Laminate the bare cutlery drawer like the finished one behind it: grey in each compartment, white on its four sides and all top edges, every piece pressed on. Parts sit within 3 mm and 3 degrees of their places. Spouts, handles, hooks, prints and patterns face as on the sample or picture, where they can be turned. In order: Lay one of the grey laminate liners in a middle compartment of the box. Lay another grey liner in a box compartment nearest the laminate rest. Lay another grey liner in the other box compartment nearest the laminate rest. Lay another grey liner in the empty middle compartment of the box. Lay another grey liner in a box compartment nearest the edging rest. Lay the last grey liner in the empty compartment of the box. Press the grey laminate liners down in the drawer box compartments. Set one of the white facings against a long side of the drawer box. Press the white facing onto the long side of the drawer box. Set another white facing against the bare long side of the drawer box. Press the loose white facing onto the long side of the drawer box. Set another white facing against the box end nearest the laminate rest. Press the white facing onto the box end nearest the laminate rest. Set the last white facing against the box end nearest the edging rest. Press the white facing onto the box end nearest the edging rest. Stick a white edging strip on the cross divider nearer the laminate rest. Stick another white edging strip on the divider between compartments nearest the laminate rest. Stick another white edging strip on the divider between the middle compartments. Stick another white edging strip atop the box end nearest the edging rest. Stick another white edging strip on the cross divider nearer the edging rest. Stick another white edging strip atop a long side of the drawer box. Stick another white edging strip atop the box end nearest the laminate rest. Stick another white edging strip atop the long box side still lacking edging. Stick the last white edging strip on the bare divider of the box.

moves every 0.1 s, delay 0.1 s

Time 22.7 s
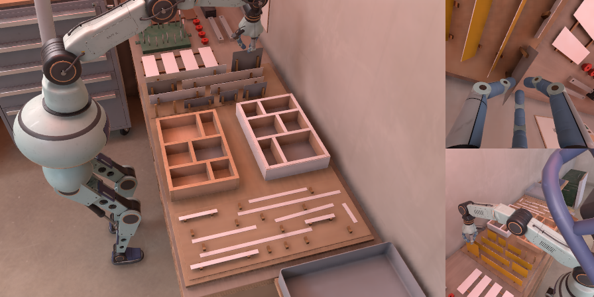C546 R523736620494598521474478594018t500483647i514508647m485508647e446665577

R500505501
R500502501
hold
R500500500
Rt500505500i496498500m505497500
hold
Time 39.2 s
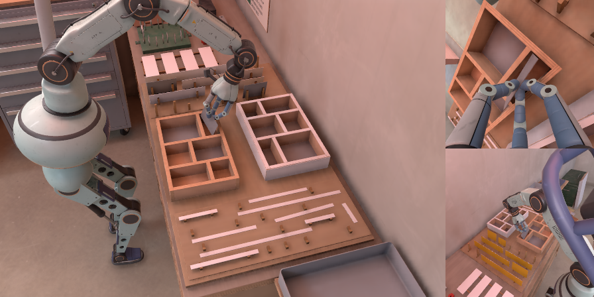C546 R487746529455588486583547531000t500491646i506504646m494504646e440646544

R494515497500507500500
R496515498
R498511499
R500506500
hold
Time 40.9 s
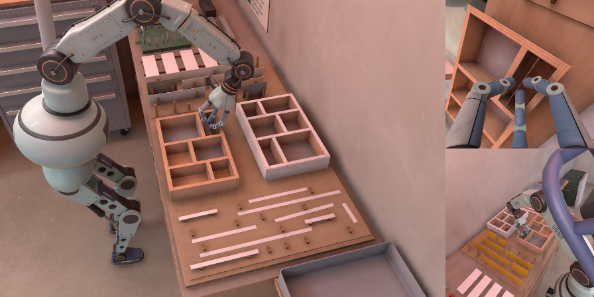C546 R484752527454588492586547520017t500483646i514508646m486509646e442648542

R500499500
R501495500
R503490501
R503486501
R503484502501499499500
R506482507502494497500
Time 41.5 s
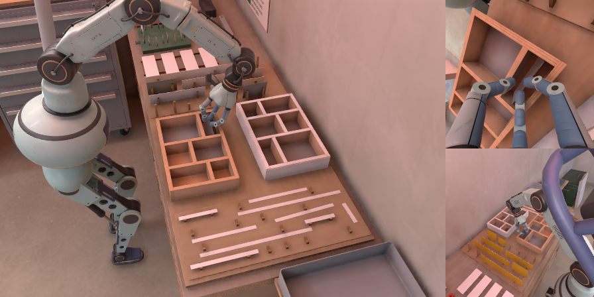C546 R485748528454589492586546520018t500483646i514508647m486509646e440646542

R511481513502488495500
R518485523503480492500
R524490531505473490500
R526494533507470489500
R527495533508469489500
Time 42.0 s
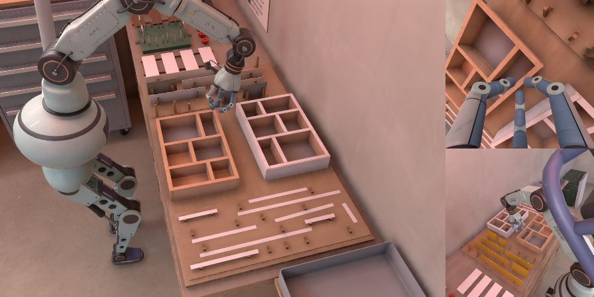C546 R493741537468594486581535547018t500483646i514508647m486509646e437641548

R527497532509469490500
R526498531510469491500
R526499531512469492500
R526499531513469494500
R526500530513469496500
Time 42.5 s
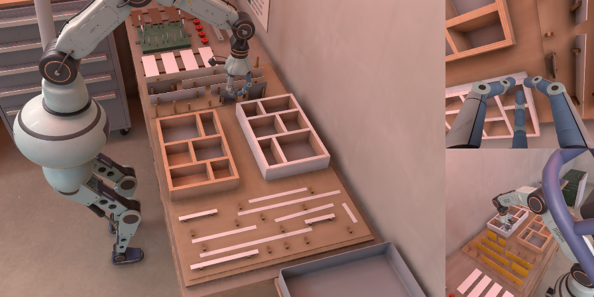C546 R509739554492599492544511589018t500483646i514508647m486509646e435640554

R527501530514469496500
R528501530514469497500
R527500530513471498500
R523500526511477499500
R517500519508484500500
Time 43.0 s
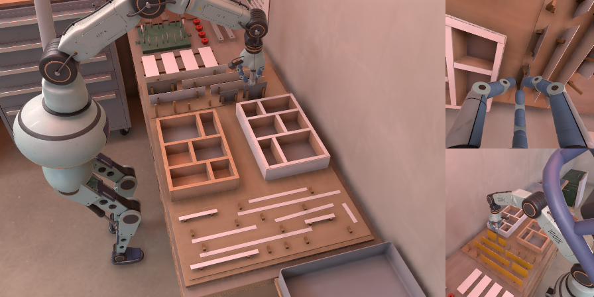C546 R524739571496599514489486598018t500483646i514508647m486509646e443651555

R509500510504491500500
hold
hold
hold
hold
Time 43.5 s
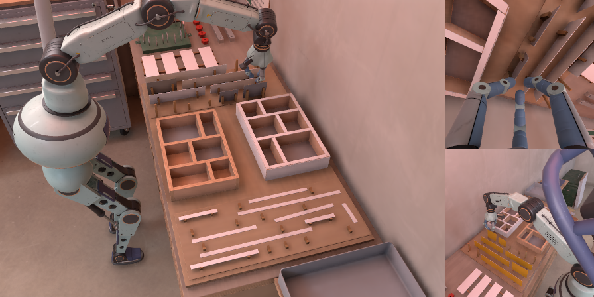C546 R528739576494598520474479594018t500483646i514508647m486509646e448659556

R500508500500501500500
R499515501
R499517501500501500500
R500513501
R499511501
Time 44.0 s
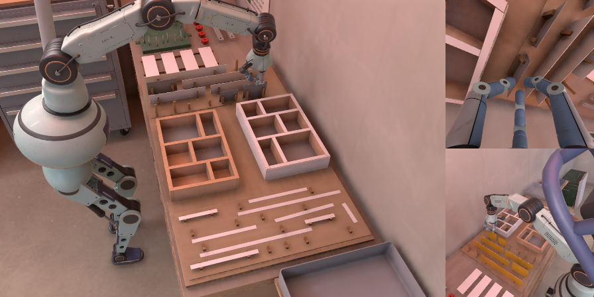C546 R528745576494598520476479595018t500483646i514508647m486509646e448661556

R499510502
R500506501
R500502500
hold
hold
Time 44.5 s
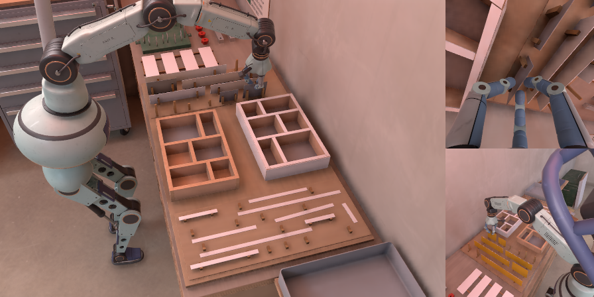C546 R528748577494598520476479595018t500483646i514508647m486509646e449662556

Rt500504500i496498500m503498500
hold
Rt500504500i496498500m503497500
Rt500504500i496497500m504497500
Rt500504500i496497500
Rt500504500i495497500m504498500
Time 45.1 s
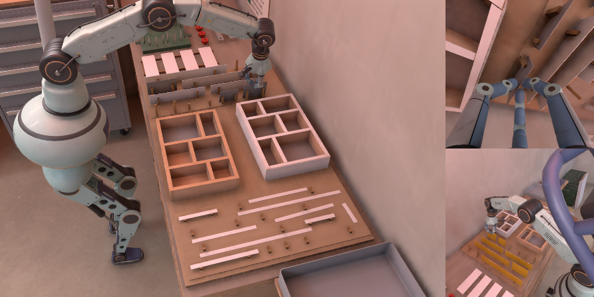C546 R528748577494598520476479595009t500488646i510506647m489506646e449661556

Rt500504500i499500500m504498500
Rt500499500m504497500
Rt500499500m505497500
Rt500503499i495496498m503498498
Rt500508497i491494495m507496495
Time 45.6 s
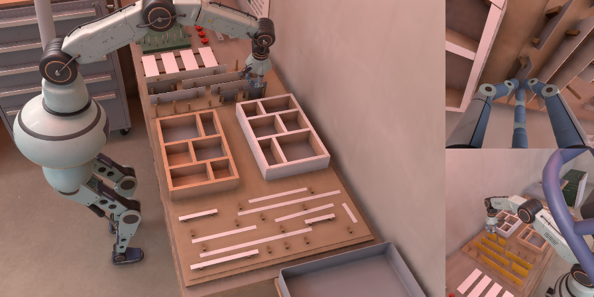C546 R528748577494598520476479595002t500490647i507505647m493504647e449661557

Rt500511495i487492492m510493492
hold
Ri489493493m511493493
hold
Rm510494493
hold
R500498500
R501489498
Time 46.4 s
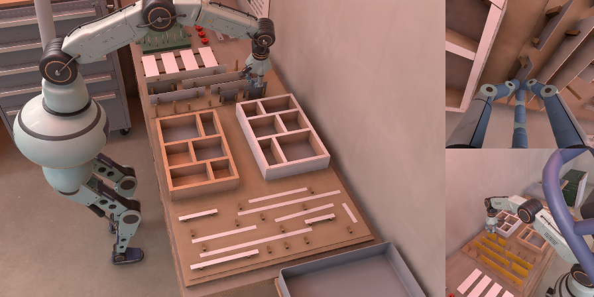C546 R528748577494598520476479595000t500492646i506504646m494504646e449661556

R501479496
R501473494
R501470493
R502469493
R501469493
